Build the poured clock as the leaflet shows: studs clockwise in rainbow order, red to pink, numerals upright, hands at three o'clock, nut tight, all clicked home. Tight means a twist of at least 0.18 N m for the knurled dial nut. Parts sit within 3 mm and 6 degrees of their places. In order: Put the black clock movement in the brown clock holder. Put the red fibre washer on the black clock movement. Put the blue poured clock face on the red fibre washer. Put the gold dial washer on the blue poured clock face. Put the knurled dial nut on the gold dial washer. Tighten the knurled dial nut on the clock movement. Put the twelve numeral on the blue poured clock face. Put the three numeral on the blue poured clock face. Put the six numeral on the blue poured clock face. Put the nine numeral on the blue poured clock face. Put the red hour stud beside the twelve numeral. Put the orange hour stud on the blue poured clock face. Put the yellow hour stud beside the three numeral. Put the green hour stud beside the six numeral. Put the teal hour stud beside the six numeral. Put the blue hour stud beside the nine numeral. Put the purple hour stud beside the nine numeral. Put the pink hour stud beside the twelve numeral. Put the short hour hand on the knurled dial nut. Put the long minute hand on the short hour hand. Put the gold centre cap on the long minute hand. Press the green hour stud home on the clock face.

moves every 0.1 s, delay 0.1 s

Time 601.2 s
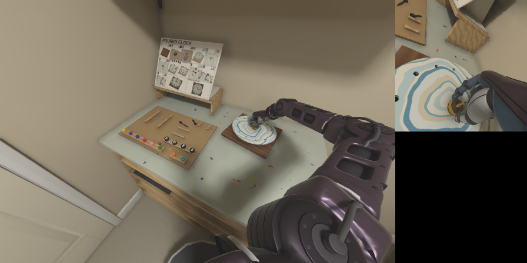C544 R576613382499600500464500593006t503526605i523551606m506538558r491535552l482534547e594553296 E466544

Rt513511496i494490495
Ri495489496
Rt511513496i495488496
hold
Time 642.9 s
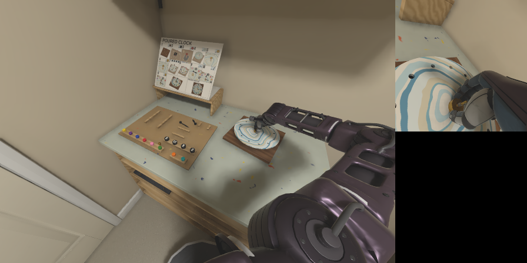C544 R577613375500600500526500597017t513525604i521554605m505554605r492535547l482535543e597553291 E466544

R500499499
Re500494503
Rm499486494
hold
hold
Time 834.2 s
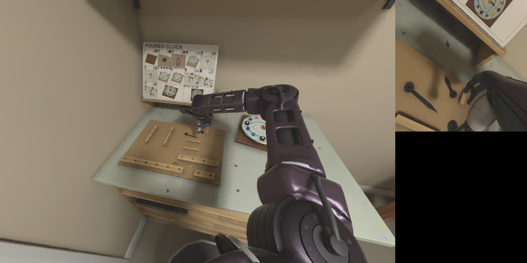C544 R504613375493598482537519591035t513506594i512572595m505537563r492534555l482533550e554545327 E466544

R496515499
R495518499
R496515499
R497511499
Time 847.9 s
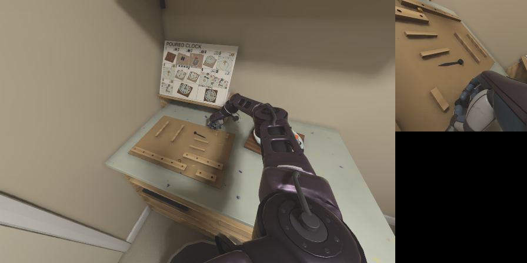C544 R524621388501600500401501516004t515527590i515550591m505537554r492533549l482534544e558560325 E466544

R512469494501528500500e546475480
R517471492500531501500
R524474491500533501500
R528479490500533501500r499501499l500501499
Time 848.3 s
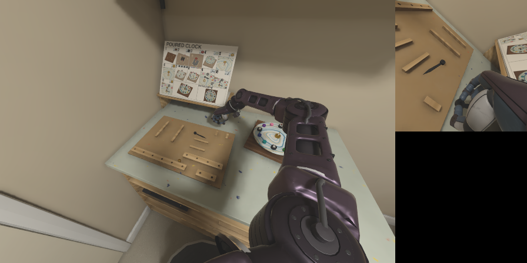C544 R530611386500600500416500554004t515527590i515550591m505538553r492534548l482535543e575551316 E466544

R531483489500533500500
R532487489500533500500
R533491489500533500500
R535493489500533500500
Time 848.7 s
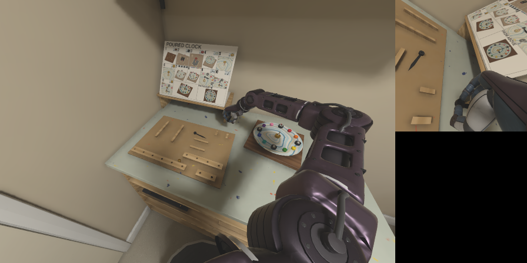C544 R543605382500600500448500585004t515527590i515550591m505538553r491535547l482535542e587551305 E466544

R535494489500533500500
R535496489500534500500
R535497489500534500500
R535499489500533500500
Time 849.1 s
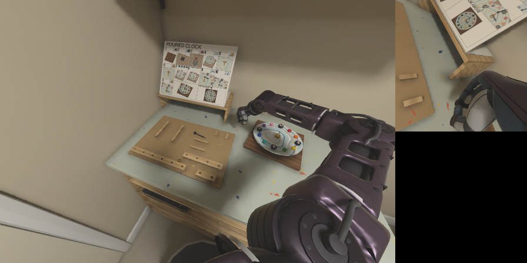C544 R557604378500600500491500600004t515527590i515550591m505538553r491535547l482535542e594552296 E466544

R534499489500533499500e506504488
R534499489500533499500e506506489
R534499490500533500500
R535500489499533500500
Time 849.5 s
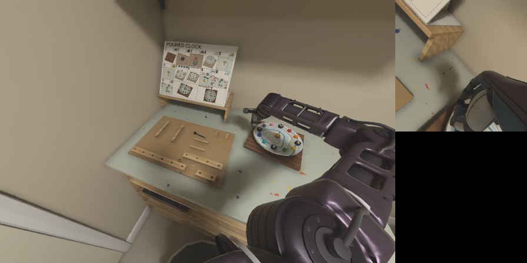C544 R572603374500600501535499594004t515527590i515550591m505538553r491535547l482535542e597554292 E466544

R535500489499533500500
R534500489500532499500
R529500491500528499500
R524501492500524499500
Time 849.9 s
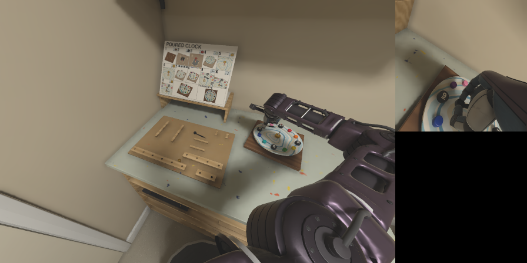C544 R586603370500600500574500567004t515527590i515550591m505538553r491535547l482535542e597554291 E466544

R522501493500522500500
R522502493499521500500
R522503493499521500500
R521505493500522499500
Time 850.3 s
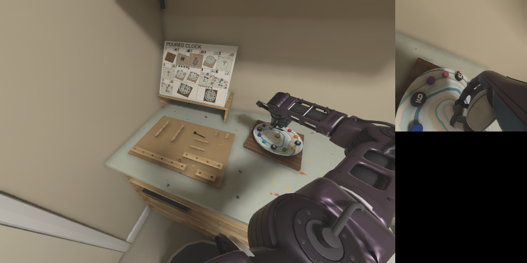C544 R595604367499600500589501546004t515527590i515550591m505538553r491535547l482535542e596550292 E466544

R518507494500520499500
R513509495500516499500
R507506497500510500500e494493507
Re497494504
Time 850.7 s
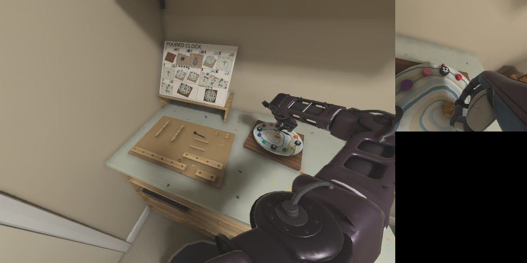C544 R600608365500600500597500524004t515527590i515550591m505538553r491535547l482535542e594546295 E466544

hold
hold
R500499499500500499500
hold
R499500499
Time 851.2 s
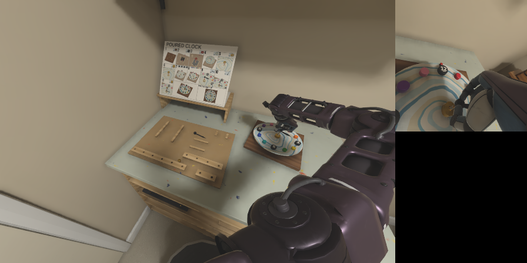C544 R601608365500600500597500523004t515527590i515550591m505538553r491535547l482535542e594545295 E466544

hold
R499500500500497500500
R499499500500494500500
R500499499500489499500
R499500499501485499500
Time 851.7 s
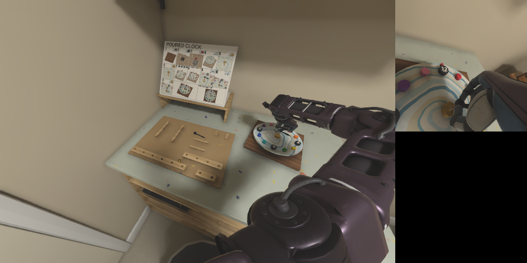C544 R601608365500600500596500529004t515527590i515550591m505538553r491535547l482535542e595544294 E466544

R500500499501484499500
R500500500501487499500
R500501500500491500500
R499504500500496500500
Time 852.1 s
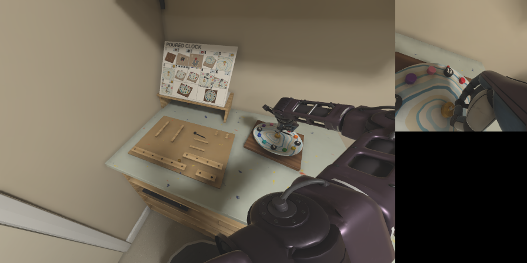C544 R601608365502600501588498548004t515527590i515550591m505538553r491535547l482535542e596541291 E466544

R499505499
R499506499
R499506500
R499507500
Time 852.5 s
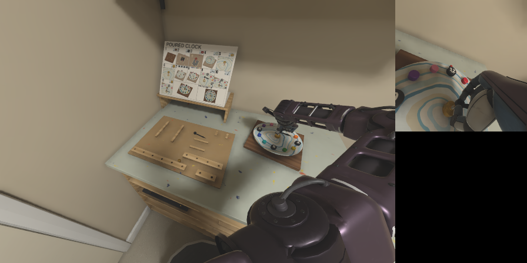C544 R601610365502600502588498548004t515527590i515550591m505538553r491535547l482535542e596541292 E466544

R499505500
hold
R499500499
hold
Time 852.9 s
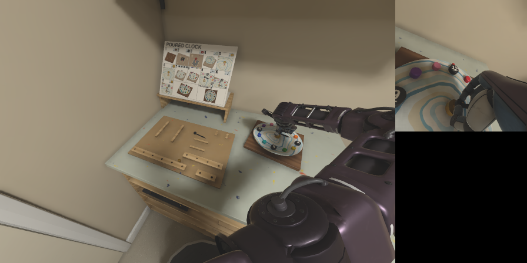C544 R601612365501600501588498548004t515527590i515550591m505538553r491535547l482535542e596542292 E466544

hold
hold
R499499500t500517489r500501500
hold
R498499501
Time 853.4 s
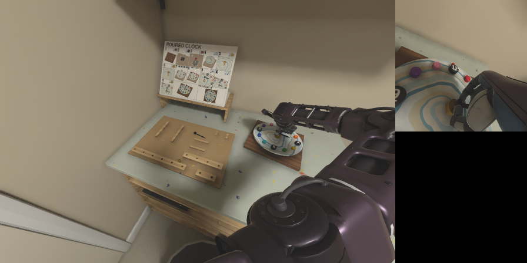C544 R601612365502600501588498548004t515528590i515550591m505538553r491536547l482535542e596542292 E466544

hold
hold
hold
hold
R499501499
